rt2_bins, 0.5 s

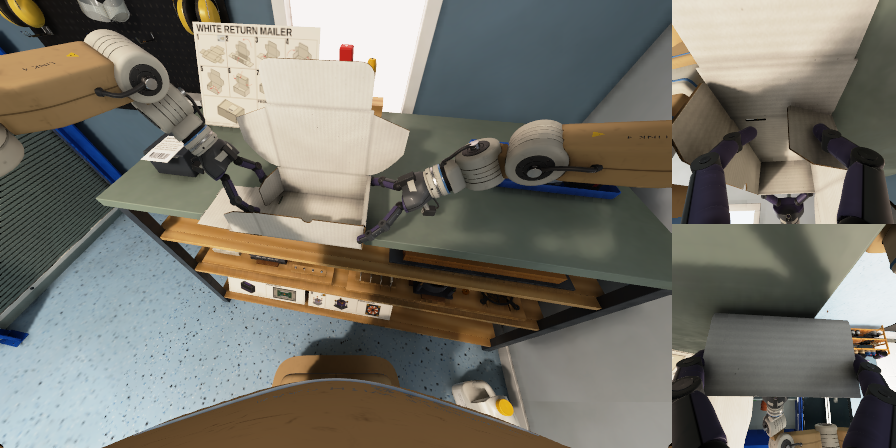R 443 -59 51, 9 80 -59, -99 12 2, 126, tips 0 -86 137, 0 81 140. L 490 180 47, -9 -52 -85, 99 -17 0, 65, tips 0 42 146, 0 -40 146. Base. Head 0 52. Camera 106 1 430, 62 0 -79, 0 -100 0

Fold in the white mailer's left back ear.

0 128 127 128 128 128 128 0 128 126 128 128 127 128 136 74 129 127 127 128 128 128 127 127 128 128 128 128 128 128 128 128
